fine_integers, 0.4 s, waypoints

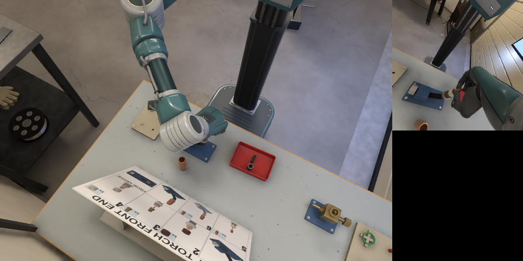R 509 36 155, -1 0 -100, -99 16 1, 0, tips 18 34 106, 19 55 108, 6 43 73, -10 41 65, -21 39 58. Camera 801 180 863, -36 -21 -91, -50 86 -1
50867,3579,15486,20361,-23858,-62,10,1762,3423,10552,1867,5533,10770,607,4334,7269,-963,4063,6467,-2102,3911,5818

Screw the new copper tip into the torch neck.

51158,3570,15532,12073,-28949,-47,0,1764,3862,10433,1972,5049,10556,609,4335,6870,-960,4058,6035,-1990,4013,5447
